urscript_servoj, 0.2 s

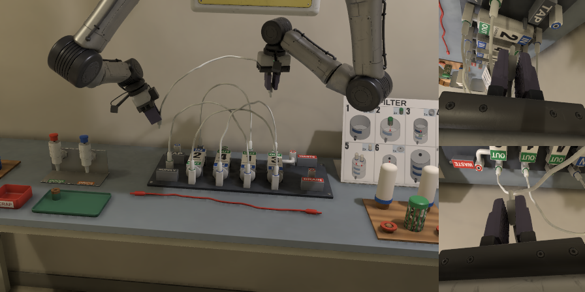R joints 3 18 -55 133 10 -114 45, 241 -57 316, 11 3 -99, -26 96 0, 13. L joints -34 31 4 113 56 -70 -78, 211 317 191, 8 -46 -88, 98 19 0, 13. Torso joints 633. Base. Camera -1172 -33 678, 92 9 -38, 11 -99 2
servoj([0.0542, 0.3142, -0.9515, 2.3135, 0.1658, -1.9942, 0.7873]) # right
rq_move(221) # right
servoj([-0.5994, 0.5459, 0.0666, 1.9761, 0.9848, -1.2239, -1.3654]) # left
rq_move(221) # left
set_torso([0.633])
set_base([0.000, 0.000, 0.0000])

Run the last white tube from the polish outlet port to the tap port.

servoj([0.0509, 0.2231, -0.9876, 2.1876, 0.0093, -1.8932, 0.8699]) # right
rq_move(255) # right
servoj([-0.5057, 0.5477, 0.0344, 1.8793, 1.0513, -1.2236, -1.4160]) # left
rq_move(255) # left
